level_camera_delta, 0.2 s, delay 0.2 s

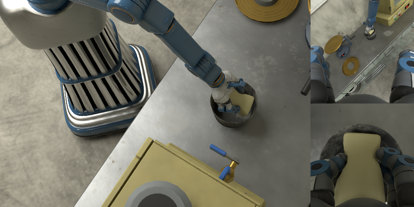R 104 1352 521, 51 83 -23, -41 0 -91, 42, tips 0 -33 116, 15 30 117, -16 33 118. L -225 879 1094, 46 39 -80, -87 37 -32, 115, tips 0 72 116, 15 -71 117, -15 -71 117. Camera 1465, -11 93 35, 99 12 0

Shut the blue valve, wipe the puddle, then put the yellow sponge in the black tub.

R499543499501500502485t500505499i500497500m501494498 L500500500
